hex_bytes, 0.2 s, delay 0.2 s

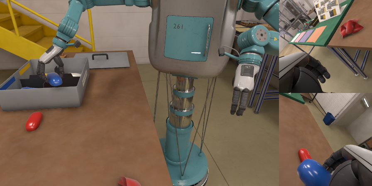R -376 346 777, 0 100 0, -80 0 -59, 44, tips 15 16 124, 21 74 125, 4 74 125. L 306 337 526, 0 100 0, 35 0 94, 34, tips 15 -22 124, 21 -71 125, 4 -71 125. Base. Camera 510, 0 48 88, 100 0 0

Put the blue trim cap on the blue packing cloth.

6569068057F37F991CB30800800800800800800800800800800800800800800800A4C800800800800800800800800800800800800
